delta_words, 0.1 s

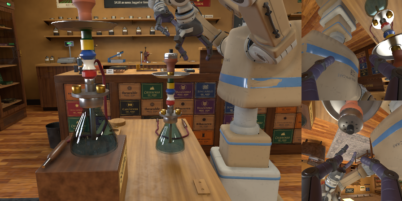R 94 -64 980, 30 70 -65, 91 0 42, 34, tips 0 -25 146, 0 25 146. L 164 29 819, 34 82 46, -81 0 58, 68, tips 0 42 146, 0 -42 146. Base. Camera 462, 0 22 97, 100 1 0

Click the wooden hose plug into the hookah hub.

R left 1 near 1 tipaway 0t500500500i500500500 L left 1 near 1 close 1t500500500i500500500 B491546465
